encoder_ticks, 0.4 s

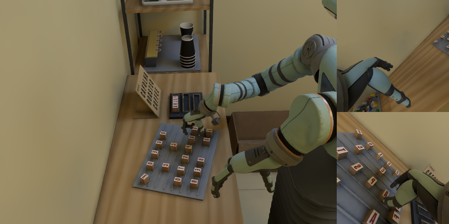R joints 30 37 -28 120 54 -118 99, 478 -202 59, 1 1 -100, 97 -25 1, 18, tips 12 18 104, 12 60 106, 6 36 62. L joints 14 111 28 122 130 -94 73, 392 325 391, 0 0 -100, -100 0 0, 81, tips 13 10 103, 18 -89 104, 3 -89 105. Torso joints 239. Base. Camera 491 738 903, 6 -78 -62, -100 -3 -6
2393,2471,1725,3416,2665,701,3172,18,12,18,104,12,60,106,6,36,62,2208,3312,2372,3435,3524,976,2877,81,13,10,103,18,-89,104,3,-89,105,239,0,0,2048

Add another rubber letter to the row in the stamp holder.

2392,2473,1726,3414,2664,706,3168,18,12,17,104,12,61,106,6,37,61,2208,3313,2372,3435,3524,976,2877,81,13,10,103,18,-89,104,3,-89,105,239,0,0,2048
